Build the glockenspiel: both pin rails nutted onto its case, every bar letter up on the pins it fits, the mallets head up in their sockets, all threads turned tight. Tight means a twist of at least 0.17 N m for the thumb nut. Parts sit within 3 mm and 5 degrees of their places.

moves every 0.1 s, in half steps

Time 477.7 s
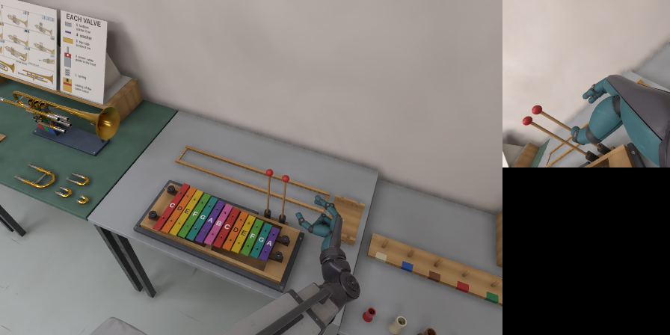C549 R542702389433504574574499567060t515510622i524585623m506585623r491531578l481532570e539693319

hold
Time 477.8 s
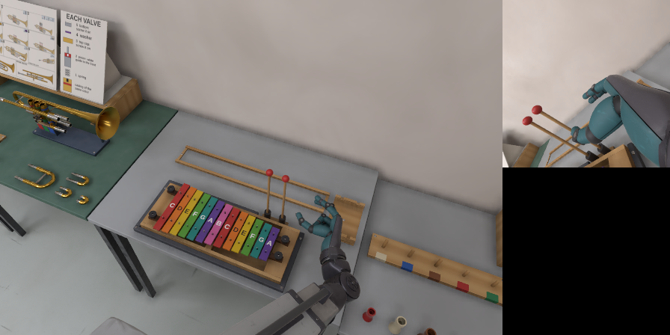C549 R542702389433504574574499567060t515510622i524585623m506585623r491531578l481532570e539693319

done
